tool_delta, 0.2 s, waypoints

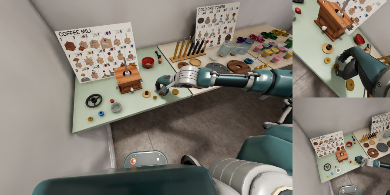R 90 474 350, 0 100 -1, -56 1 83, 32, tips 15 23 124, 24 70 126, 7 70 125, -10 41 66, -22 39 59. Base. Camera 514, 0 84 54, 100 0 0

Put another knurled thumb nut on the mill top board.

R500499519500500501501t499499500i500500500m500500500r500500500l500500500 B500500500
